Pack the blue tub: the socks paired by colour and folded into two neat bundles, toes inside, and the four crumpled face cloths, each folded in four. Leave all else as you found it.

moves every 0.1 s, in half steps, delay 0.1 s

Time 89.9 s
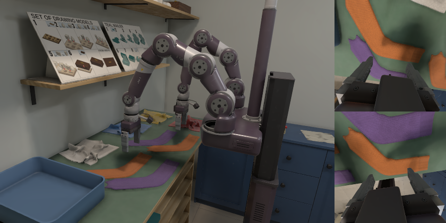C517 R528622571501600500538500593094e547497567 L465622500500600500537500593094e502506489

R509500509500500500460 L509500515500496500460
R513504517500500500460 L516502531500490500460
R520508527500500500462 L524506550500486500460
R527512534 L529510562500482500478
R529514538 L533512566500482500500
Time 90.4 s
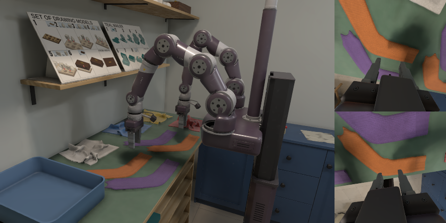C517 R532624576501600499538500593036e547499572 L469624510500600500527500596040e503507495

R529516536 L533514566500482500500
R529520534502500502500 L531518564502480500500
R529522534 L529522562502480500500
R527524534 L528524560500480500500
R527524534 L528524560500480500500
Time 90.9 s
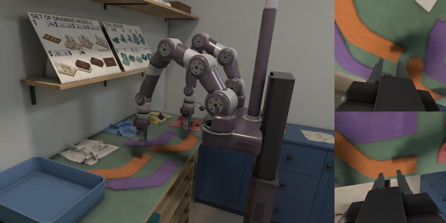C517 R539630586500600500538500593036e547503582 L477630528500600499509501600040e506512508

R525524536e499522544 L526526560502482502500e508514524
R527526534e494524551 L526528560502482502500e509528541
R525528534e501528546 L526530558500480500500
R526532532e505532544 L526532556502480500500
R526534530e503536546 L524534554502482500500
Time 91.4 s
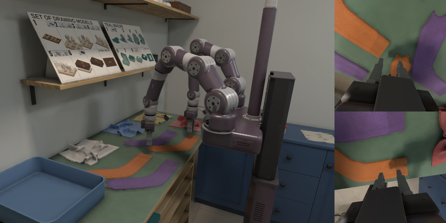C517 R546638596500600499538500593036e547511595 L484638545500600499490501600040e510521519

R526536528 L522536551502484500500
R520532523 L517534541502486500500
R515524515 L512526527502490500500
R508512505 L507512512
hold
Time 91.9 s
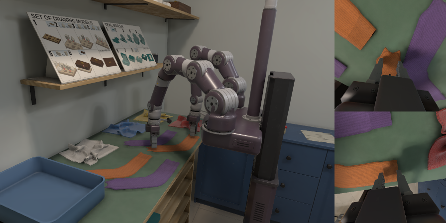C517 R550646602500600499538500593036e548519604 L488646555500600500480500598040e512529526

hold
hold
hold
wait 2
R502496496 L502496496
hold
